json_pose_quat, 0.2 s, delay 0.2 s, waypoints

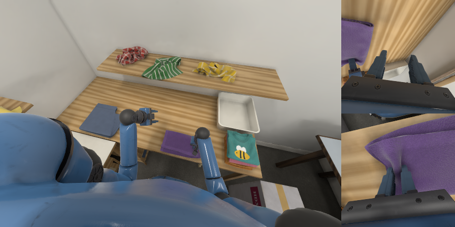R 412 -88 803, 1 -1 -100, 0 100 -1, 18. L 462 207 1016, 60 -28 -75, 80 26 55, 50. Base. Camera 99 18 1616, 56 14 -82, 24 -97 0
{"right": {"position": [0.412, -0.088, 0.803], "rotation": [0.004, -0.001, 1.000, -0.003], "gripper": 0.018}, "left": {"position": [0.462, 0.207, 1.016], "rotation": [0.345, 0.603, 0.714, 0.092], "gripper": 0.050}, "base": [0.000, 0.000, 0.000]}

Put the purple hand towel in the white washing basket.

{"right": {"position": [0.412, -0.088, 0.813], "rotation": [-0.002, -0.004, 1.000, 0.001], "gripper": 0.013}, "left": {"position": [0.463, 0.207, 1.016]}}
